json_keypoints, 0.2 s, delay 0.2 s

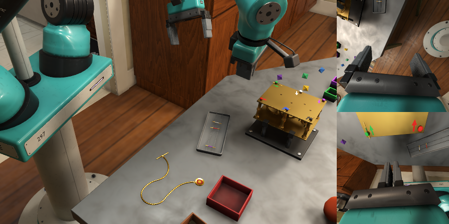R 651 69 136, -5 19 -98, -19 -97 -18, 6. L 469 172 142, 37 -41 -84, -92 -4 -38, 94. Camera 738 -626 564, -30 71 -64, 92 39 1
{"right": {"points": [656.9, 45.9, 253.9, 653.6, 81.1, 138.5, 648.5, 56.0, 133.9]}, "left": {"points": [425.1, 221.1, 242.5, 416.2, 170.0, 120.1, 521.5, 174.9, 163.6]}}

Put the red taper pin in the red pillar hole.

{"right": {"points": [599.4, -9.1, 297.0, 577.6, 16.2, 180.9, 577.6, -11.7, 178.2]}, "left": {"points": [425.3, 221.0, 242.4, 416.5, 170.0, 120.1, 521.8, 174.9, 163.6]}}
